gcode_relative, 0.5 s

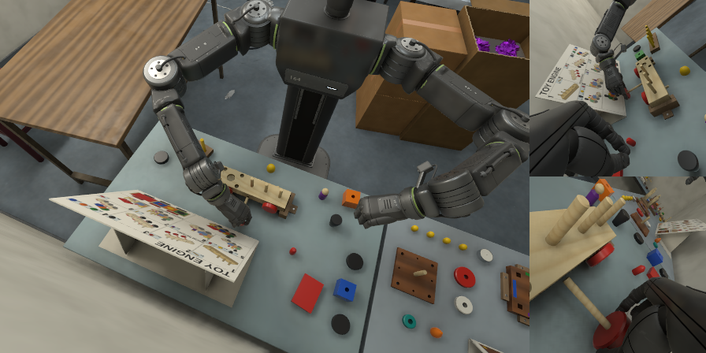R 561 -102 35, 18 -1 -98, 8 100 0, 26, tips 13 14 104, 13 68 105, 5 37 53, -8 35 48, -18 34 43. L 507 203 207, 0 0 -100, -26 96 0, 0, tips 11 -35 103, 16 -43 105, 5 -36 58, -8 -34 51, -18 -33 46. Base. Camera 788 8 801, -45 -9 -89, -30 95 6

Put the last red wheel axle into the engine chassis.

T1 G91 G1 X-6.9 Y-0.5 Z0.1 A-0.4 B-0.3 C0.0 S11.3
